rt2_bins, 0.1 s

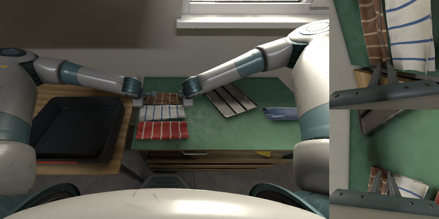R 610 -115 31, 51 0 -86, -86 0 -51, 20. L 609 135 31, 51 0 -86, -86 0 -51, 18. Base. Head 0 52. Camera 131 0 553, 61 0 -79, 0 -100 0

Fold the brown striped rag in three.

0 127 128 129 128 130 128 199 127 128 129 128 129 128 200 128 128 128 128 128
